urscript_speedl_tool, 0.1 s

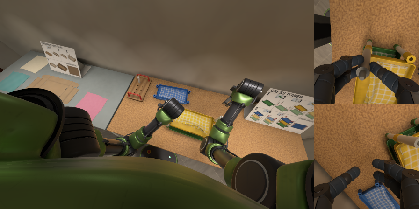R 473 620 343, -1 100 0, -68 0 -73, 21, tips 0 -20 145, 12 18 146, -12 18 147. L 85 644 248, -2 100 -7, 28 8 96, 8, tips 0 12 145, 12 -13 145, -12 -15 146. Base. Camera 870, 0 89 46, 100 0 0

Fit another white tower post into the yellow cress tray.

speedl(in_tool([0.000, 0.000, 0.000, 0.00, 0.00, 0.00]), a=5) # right
rq_move(213) # right
set_thumb([0.000, 0.000, 0.000]) # right
set_index([0.000, 0.000, 0.000]) # right
set_middle([0.000, 0.000, 0.000]) # right
speedl(in_tool([-0.002, 0.002, 0.013, -0.03, -0.09, 0.01]), a=5) # left
rq_move(255) # left
set_thumb([0.000, 0.000, 0.000]) # left
set_index([0.000, 0.000, 0.000]) # left
set_middle([0.000, 0.000, 0.000]) # left
set_base([0.000, 0.000, 0.00])
